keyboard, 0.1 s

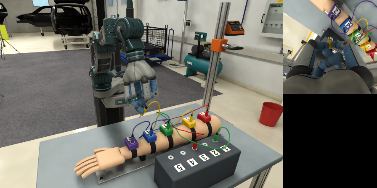R 18 289 513, 21 94 -27, 93 -11 35, 0, tips 0 -16 157, 19 0 159, 0 -15 128, 24 0 97. Base. Camera 552, 0 42 91, 100 -1 0

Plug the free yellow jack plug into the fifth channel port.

> d13 f4 s12 e3 l5
